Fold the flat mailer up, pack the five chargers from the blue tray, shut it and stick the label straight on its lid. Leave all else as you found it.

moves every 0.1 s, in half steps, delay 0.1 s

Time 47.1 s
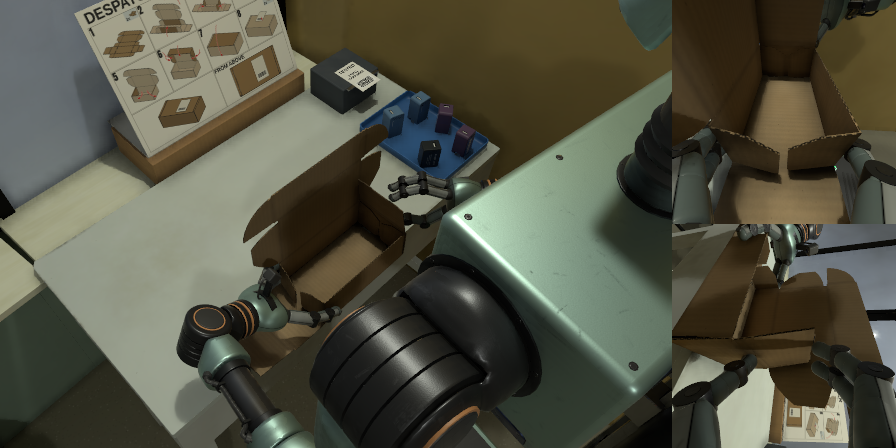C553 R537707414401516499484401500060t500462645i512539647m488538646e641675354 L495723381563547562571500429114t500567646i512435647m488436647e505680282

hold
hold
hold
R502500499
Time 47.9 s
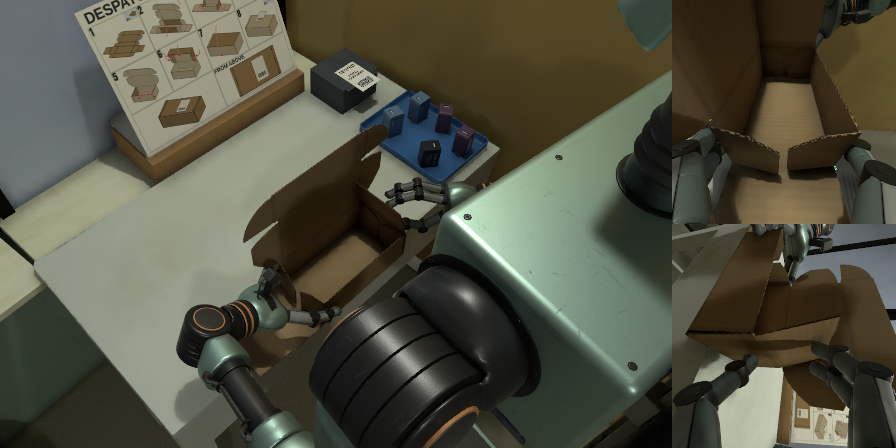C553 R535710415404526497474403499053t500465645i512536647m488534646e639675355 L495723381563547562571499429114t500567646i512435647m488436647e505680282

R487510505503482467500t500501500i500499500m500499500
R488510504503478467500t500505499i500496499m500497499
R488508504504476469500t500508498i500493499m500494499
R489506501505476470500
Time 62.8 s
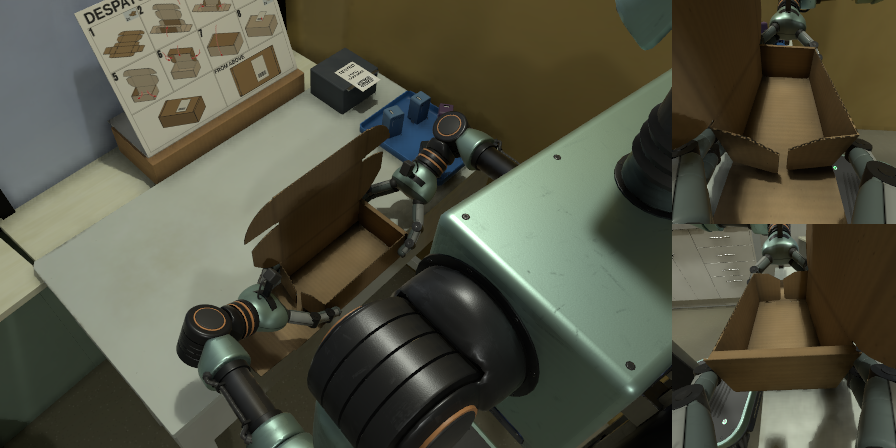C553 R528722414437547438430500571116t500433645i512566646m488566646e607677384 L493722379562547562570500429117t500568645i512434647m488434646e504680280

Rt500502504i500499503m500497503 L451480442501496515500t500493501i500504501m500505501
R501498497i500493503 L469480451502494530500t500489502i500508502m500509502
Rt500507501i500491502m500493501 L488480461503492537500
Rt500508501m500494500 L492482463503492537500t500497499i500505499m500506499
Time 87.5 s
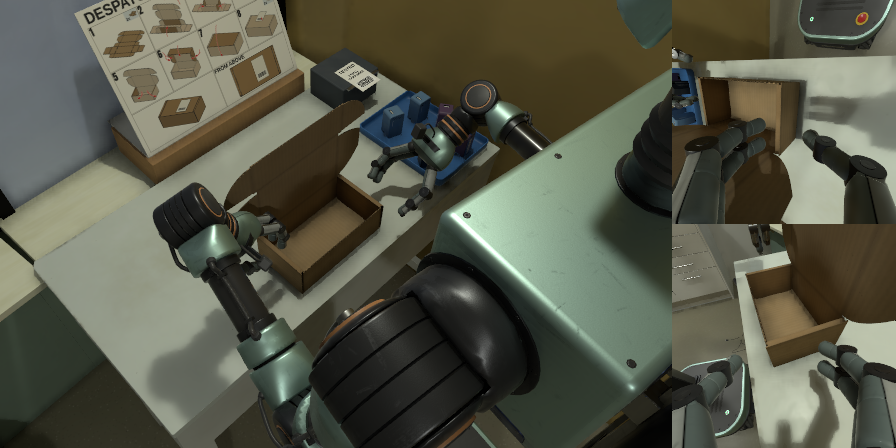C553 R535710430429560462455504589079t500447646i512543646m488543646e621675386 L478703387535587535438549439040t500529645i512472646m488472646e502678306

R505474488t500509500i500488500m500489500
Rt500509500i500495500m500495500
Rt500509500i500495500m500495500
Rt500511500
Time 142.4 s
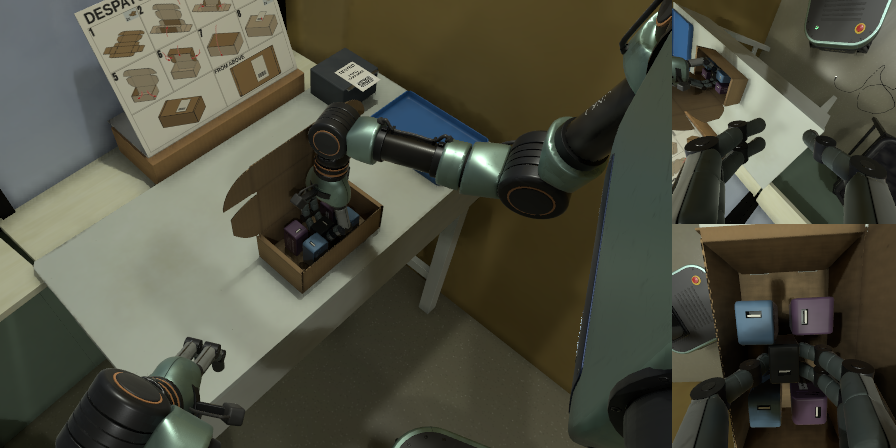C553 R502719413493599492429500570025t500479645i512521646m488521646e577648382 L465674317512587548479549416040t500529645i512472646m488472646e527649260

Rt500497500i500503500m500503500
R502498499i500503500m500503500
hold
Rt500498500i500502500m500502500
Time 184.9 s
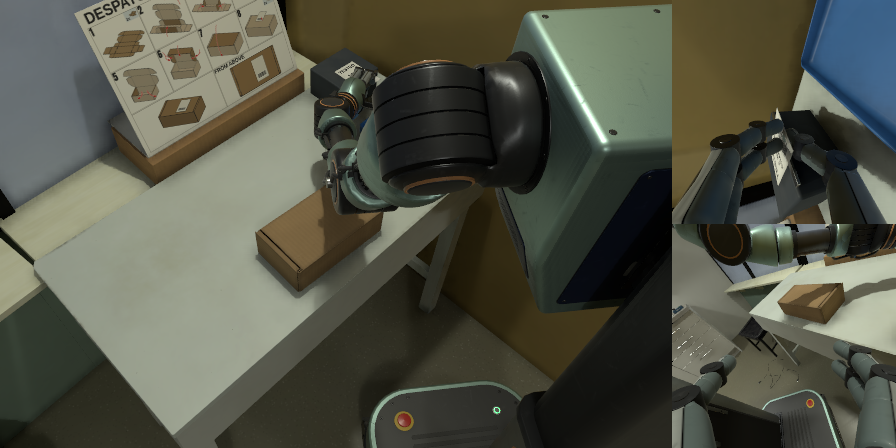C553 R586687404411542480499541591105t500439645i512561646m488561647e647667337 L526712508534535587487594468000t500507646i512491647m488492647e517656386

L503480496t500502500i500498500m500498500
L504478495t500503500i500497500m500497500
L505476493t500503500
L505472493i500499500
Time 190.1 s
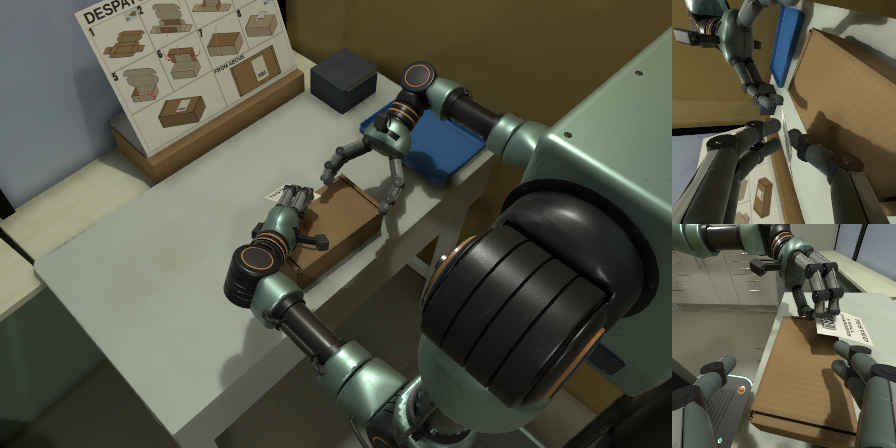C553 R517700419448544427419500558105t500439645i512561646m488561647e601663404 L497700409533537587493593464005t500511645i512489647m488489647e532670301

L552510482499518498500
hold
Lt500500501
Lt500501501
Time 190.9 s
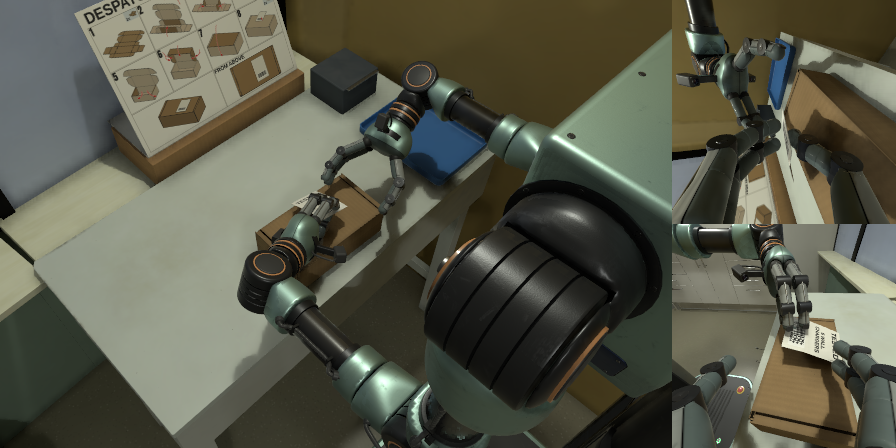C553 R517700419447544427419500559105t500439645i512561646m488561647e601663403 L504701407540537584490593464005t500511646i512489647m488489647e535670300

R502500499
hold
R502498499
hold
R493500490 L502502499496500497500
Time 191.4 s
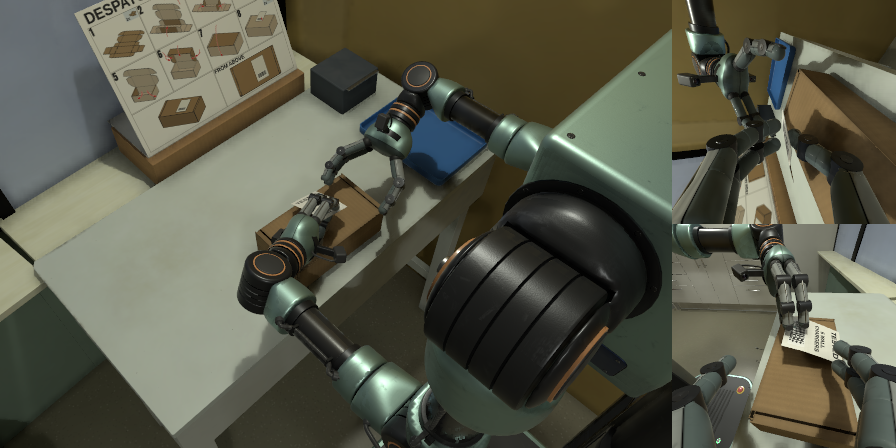C553 R517700419447544427419500559105t500439645i512561646m488561647e601663404 L504701407540537584490593464005t500511646i512489647m488489647e535670300

R474506476 L500510500493500495500
R461510464 L496516502491502491500
R457512462 L496518500490502489500
R465518469 L496512500492502493500
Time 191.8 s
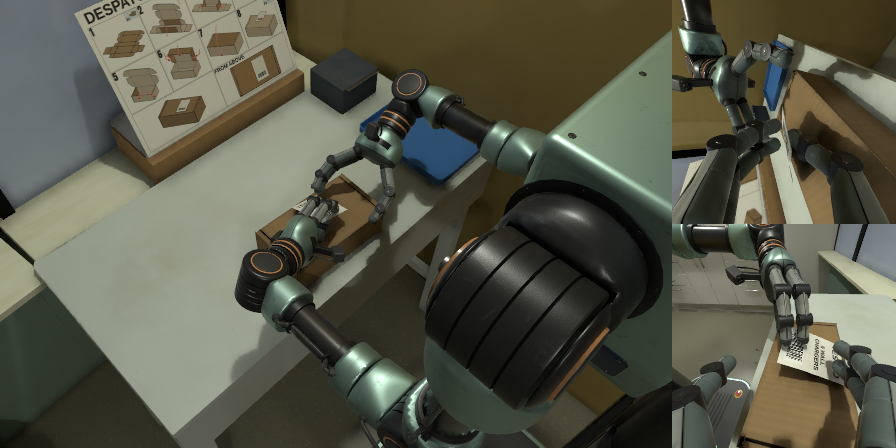C553 R510703413447544427419500559105t500439645i512561646m488561647e596662400 L503704407543539582495591459005t500511646i512489647m488489647e532669302

R484528482
R500532496 L502500499
R503524501
R502514499
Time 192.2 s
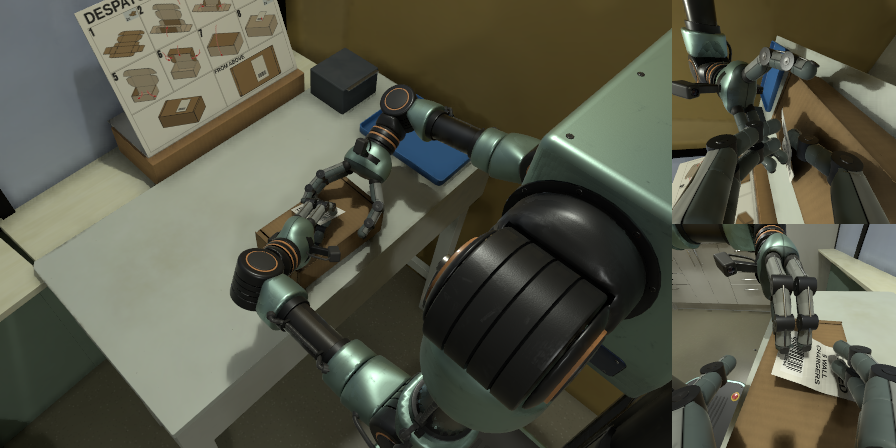C553 R508708411447544427419500558105t500439645i512561646m488561647e594662400 L503705407543540580496590457005t500511646i512489647m488489647e531669303

hold
R503504496501500497500 L501494502498500496500t500509500i500492500m500492500
R502502499 L501488506495500494500t500520499i500484500m500484500
L500484509492500493500t500530498i500477500m500476500
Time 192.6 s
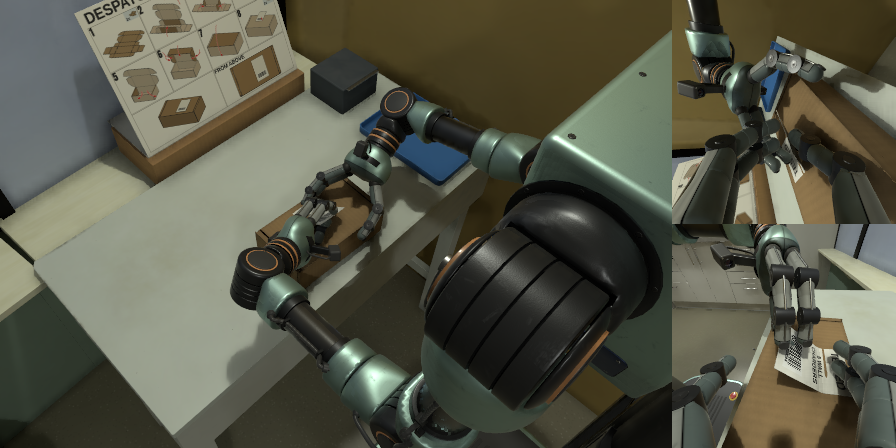C553 R508709411447544428419499559105t500439645i512561646m488560647e593661400 L503704408544541580498589455019t500519646i512483647m488484647e531669304

L500484509490500494500t500532497i500479500m500478500
R506502495 L499484512492500493500t500525497
R511502487 L499486512492500493500t500515497m500493500
R518502482 L499492507489500492500
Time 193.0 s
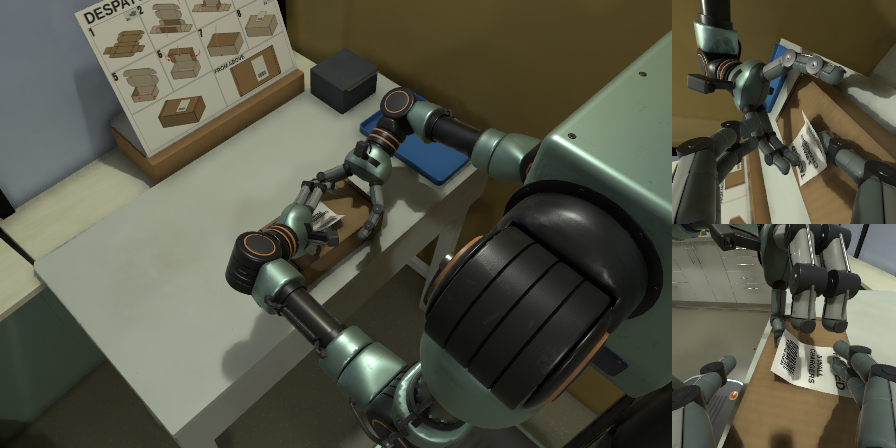C553 R508709411447544427419499558106t500439645i512561646m488562646e594661400 L503701410546543578502587451066t500547643i512464647m488463647e530669306

R520500478 L499498503489500492500t500505500
R520500478m500496501 L499502498493500495500t500501501
R518500479m500495501 L501502497496500497500t500498502
R516502483 Lt500497502
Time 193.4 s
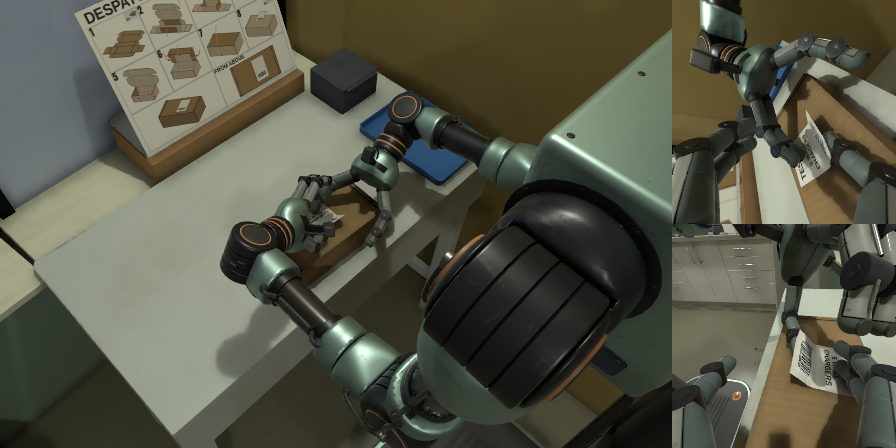C553 R512709407447544428419499559107t500439645i512561646m488564646e598664395 L503701411548546575506583445068t500548643i512462647m488462647e528668309

R510506488m500494501 Lt500496502
R507510492 Lt500495502
R506516495m500492501 Lt500495502
R506518495m500491502 L504498498t500495501
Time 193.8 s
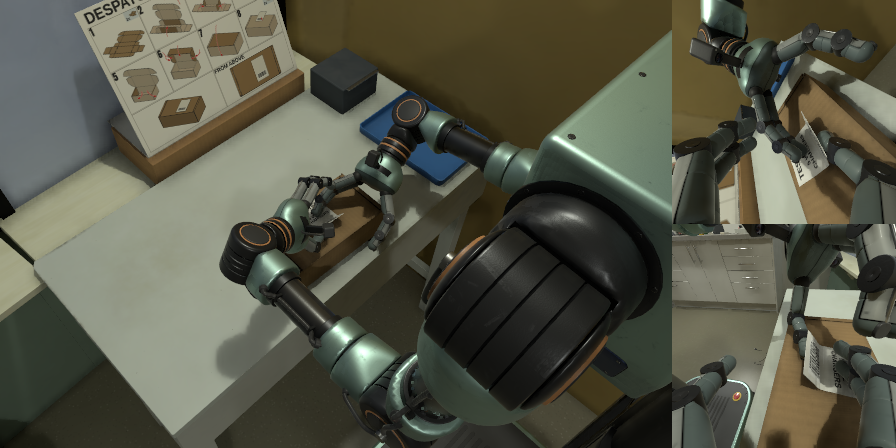C553 R513709406446544428419497559107t500439645i512561646m488564645e599665394 L503701411548546575506583445064t500543646i512462647m488462647e529668309

L507498492t500496500
Rm500490502 L509498486
Rm500489502 L510498485
Rm500489503 L510500485
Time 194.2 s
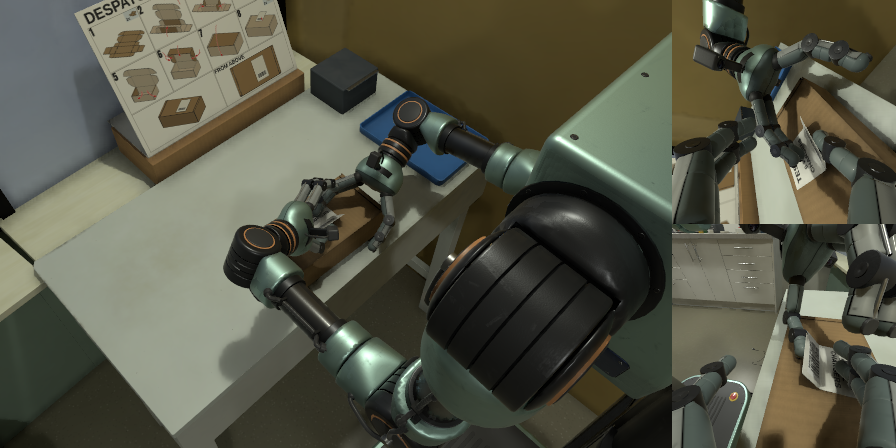C553 R513710406445544428419495559107t500439645i512561646m488564645e599665394 L504701409548546575506583445060t500540646i512462647m488462647e530669308

Rm500488503 L512500485
Rm500488503 L512500485
Rm500487503 L510498485
L508498489
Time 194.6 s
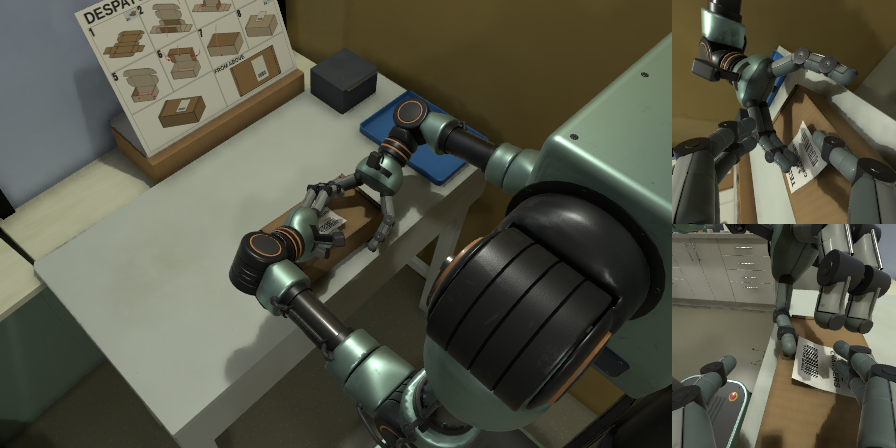C553 R512710406445544428419495559106t500439645i512561646m488563646e599665394 L507701406548546575506583445060t500540646i512462647m488462647e533669304

Rm500486503 L503498494
hold
Rm500485503
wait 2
Rm500485502
Rm500484502 L500500500
hold
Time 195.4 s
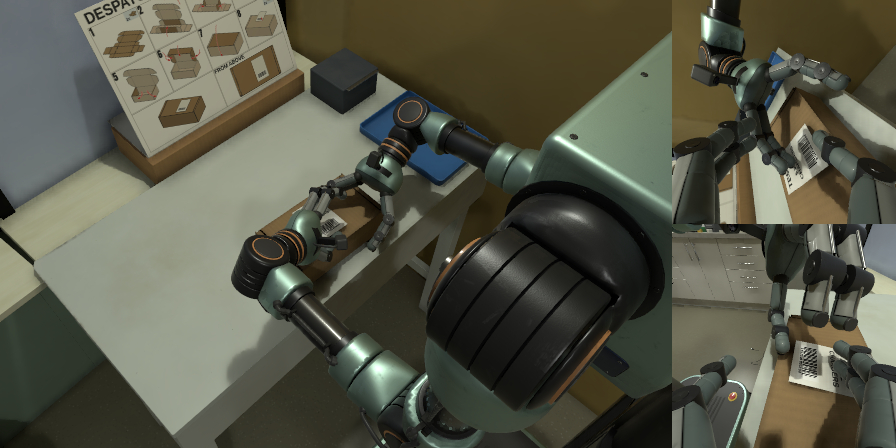C553 R512710406445544429419495559106t500439645i512561646m488562646e599665394 L508701405548546575506583445060t500540646i512462647m488462647e533669303

hold
Rm500483502 L500498500
hold
R507512492 L499496494t500504500i500495500m500495500
R509506491 L498488467
R511498487m500483502 L494478437t500504500
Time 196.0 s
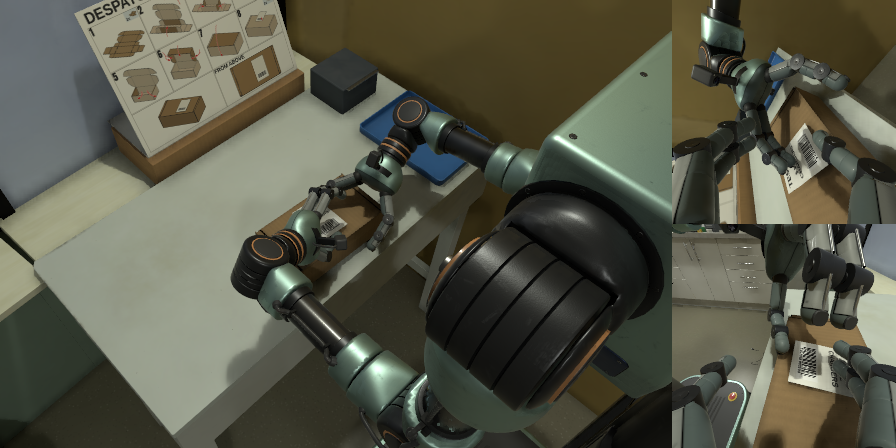C553 R512710406445544429419495559106t500439645i512561646m488562646e599665394 L507701404548546575506583445063t500541646i512460647m488460647e533669303

R518498482 L480466427
R520500478m500484502 L464456431
R522504477m500489501 L455452436502500499500
R520504478m500494501 L452452439
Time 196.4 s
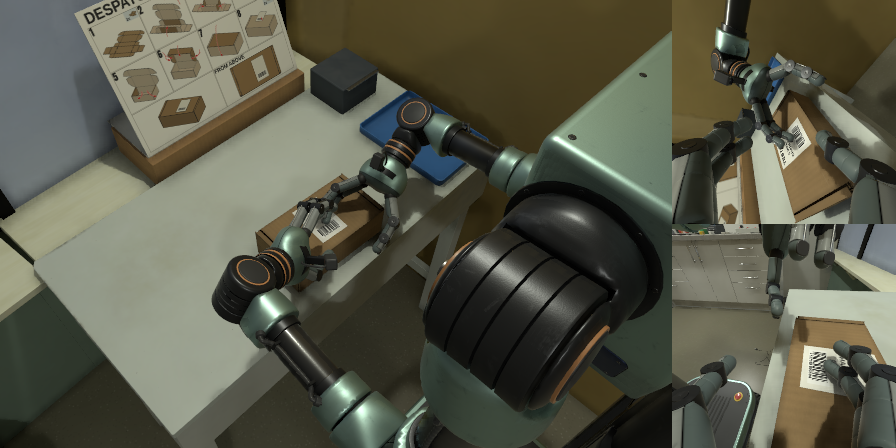C553 R515709403447544428419498559100t500439645i512561646m488550648e601666390 L501693389548546575506583445069t500544646i512458647m488458647e525668285

R518504479m500498500 L455454440
R520504478m500501500 L458456441
R522504477m500502500 L473472462
R521504480m500502500 L491488487
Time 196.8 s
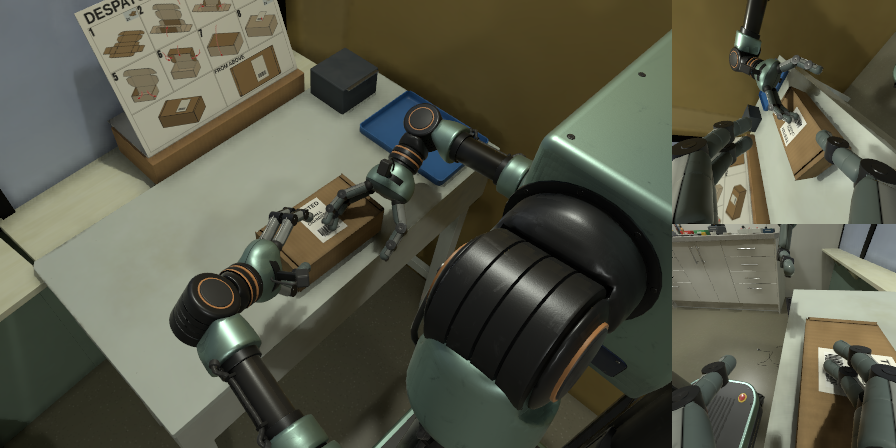C553 R518709399447544428419498559102t500439645i512561646m488554648e605667386 L492685378548545575507583445069t500544646i512458647m488458647e513662271

R514502488m500502500
R509502495
Rm500500499
Rm500501500
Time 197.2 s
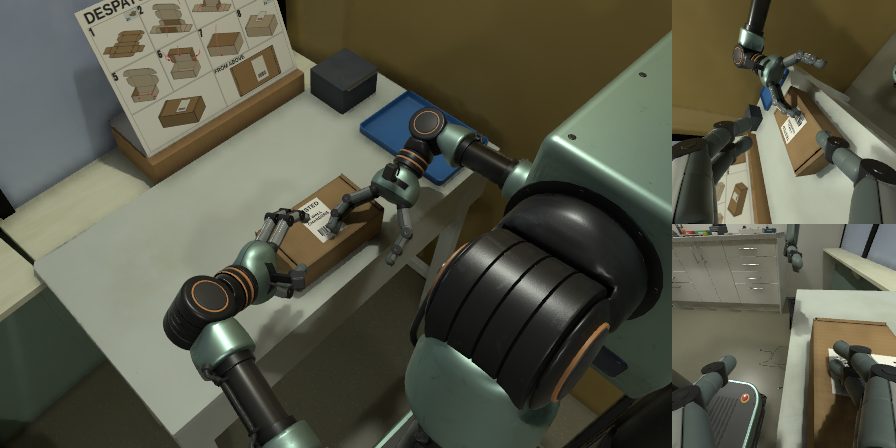C553 R520709398447544427419499559104t500439645i512561646m488558647e606668385 L492684378548545575507584445069t500544646i512458647m488458647e513662271

hold
Rm500501500
L504500500
hold
Rm500502500
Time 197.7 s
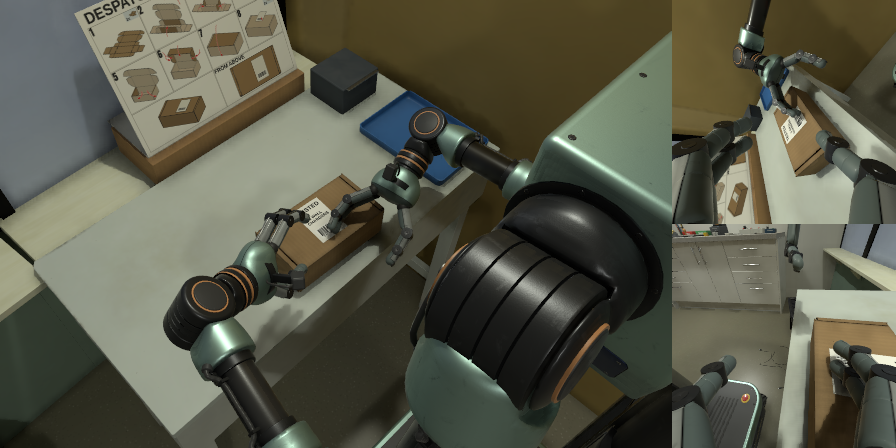C553 R520709398447544427419499558104t500439645i512561646m488559647e606668385 L492684378548545575507584445069t500544646i512458647m488458647e513662271

hold
hold
R519474510i500499500
R535446524m500502499
R552436538
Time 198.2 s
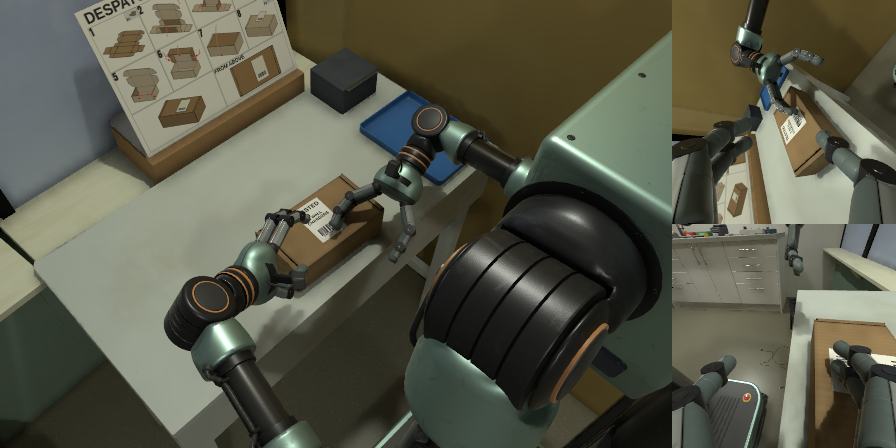C553 R523704400447544428419500559105t500439645i512560646m488560647e609668386 L492685378548545575507584445069t500544646i512458647m488458647e513663271

R563446542m500500499
R571452549
R570458551m500499500
R570462551
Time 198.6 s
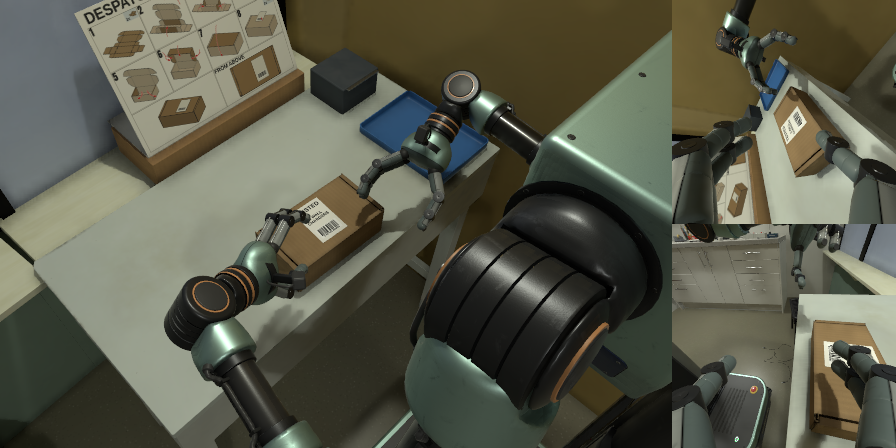C553 R534695409447545428419500559105t500439645i512560646m488560646e618668391 L492684378548545575507584446069t500544646i512458647m488458647e513662271

R566464549
R543478530
R515492510
R502498499
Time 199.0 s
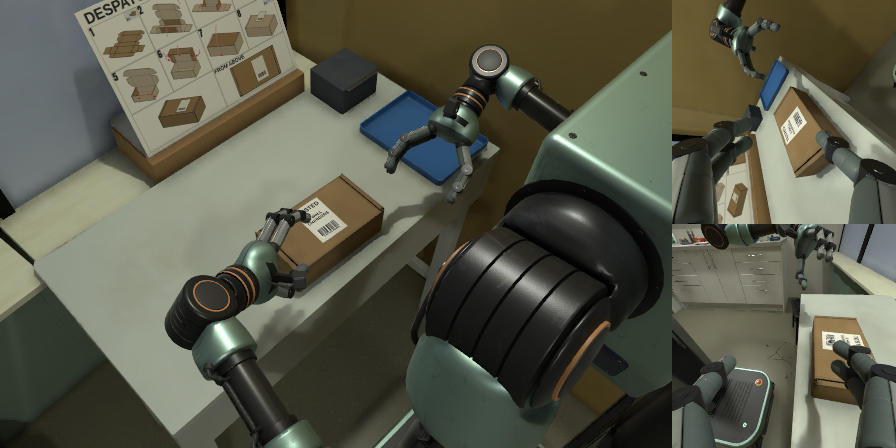C553 R545689417447544427419500559104t500439645i512560646m488560646e630666401 L493684378548545575507584445069t500544646i512458647m488458647e513662271

hold
hold
hold
hold
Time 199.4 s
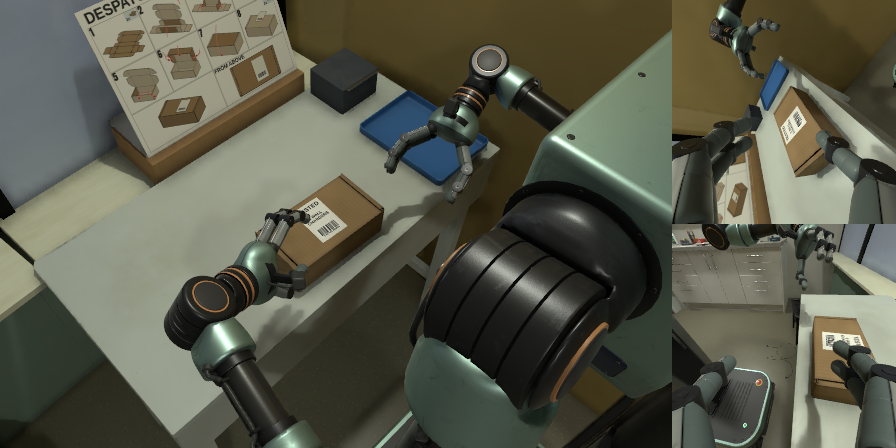C553 R545689417448544427419500559104t500439645i512560646m488560646e630666401 L492684378548545575507584445069t500544646i512458647m488458647e513662271

hold
hold
hold
hold
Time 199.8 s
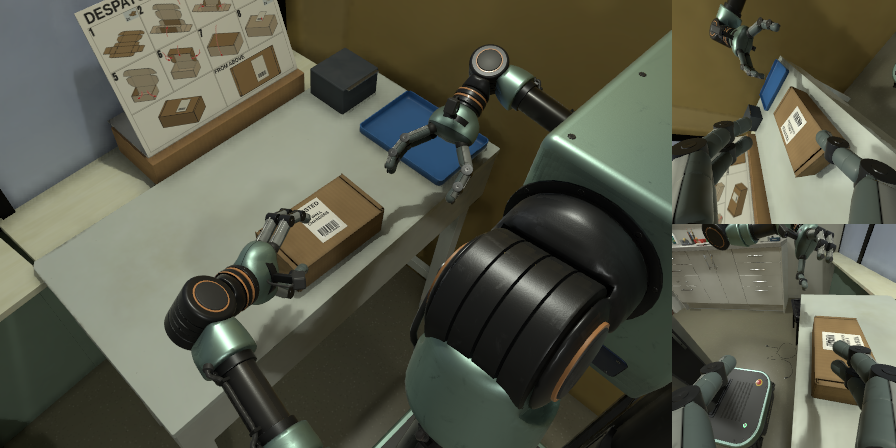C553 R545689417448544427419500559104t500439645i512560646m488560646e630666401 L492684378548545575507584445069t500544646i512458647m488458647e513662271

hold
hold
hold
hold
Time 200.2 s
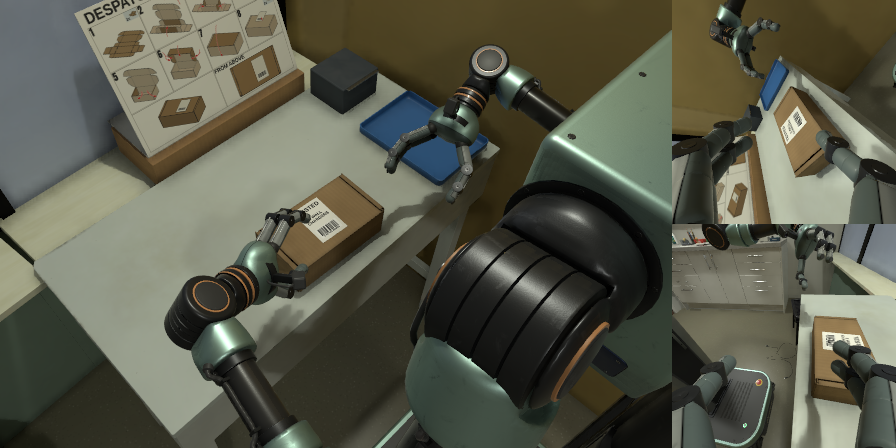C553 R545689417448544427419500559104t500439645i512560646m488560646e630666401 L492684378548545575507584445069t500544646i512458647m488458647e513662271

done
